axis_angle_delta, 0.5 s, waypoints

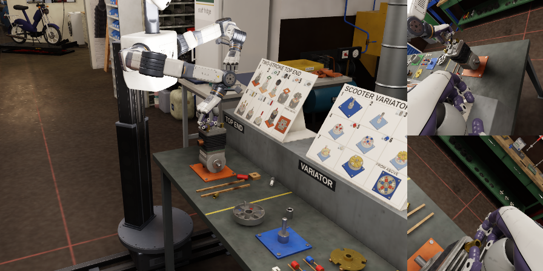R 494 -312 216, 0 0 -100, -46 -89 0, 1, tips 18 37 105, 18 61 108, 7 45 62, -10 43 56, -22 42 51. L 395 153 322, 0 0 -100, -7 100 0, 15, tips 17 -26 106, 17 -68 107, 7 -43 74, -10 -40 66, -22 -40 59. Base. Camera 1137 -1717 787, -40 84 -36, 91 43 -1

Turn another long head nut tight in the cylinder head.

right position: 0.3 0.0 0.1; rotation: 0.07 0.13 0.99 3.5; gripper: 0.0; thumb: 0.0 0.3 -0.1; index: 0.0 -0.2 -0.1; middle: 0.0 -0.1 0.1; ring: 0.0 -0.1 0.0; little: 0.0 0.0 0.0
left position: 0.1 0.0 0.0; rotation: -0.06 1.00 -0.02 0.1; gripper: 1.5; thumb: 0.0 0.0 0.0; index: 0.0 0.0 0.0; middle: 0.0 0.0 0.0; ring: 0.0 0.0 0.0; little: 0.0 0.0 0.0
base: 0.0 0.0 0.0
